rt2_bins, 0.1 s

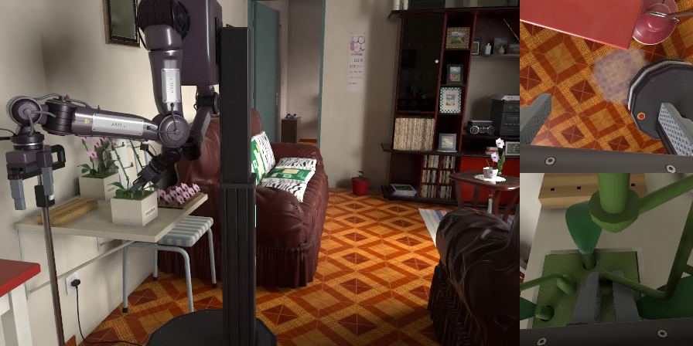R 301 -129 120, 73 -9 -68, -12 -99 0, 12. L 342 439 253, 0 0 -100, 0 -100 0, 110. Base. Camera -241 1373 542, 4 -97 -23, -100 -4 0

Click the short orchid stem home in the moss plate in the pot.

0 128 128 128 128 128 128 193 128 128 128 128 128 128 0 128 128 128
